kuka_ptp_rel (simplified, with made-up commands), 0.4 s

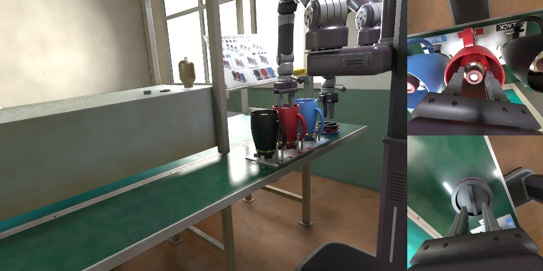R joints 31 50 48 83 -69 0 -33, 324 -349 847, 0 0 -100, -94 33 1, 34. L joints -35 48 19 106 -1 8 16, 347 -11 945, 0 1 -100, 34 94 0, 49. Torso joints 871. Base. Camera -418 1100 1197, 75 -61 -25, -64 -76 -9

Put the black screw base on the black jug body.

R: PTP_REL {A1 0.64, A2 6.87, A3 -1.12, A4 -5.99, A5 -0.57, A6 0.49, A7 -0.88}
L: PTP_REL {A1 1.61, A2 -6.92, A3 -0.71, A4 4.87, A5 0.37, A6 2.75, A7 -1.98}
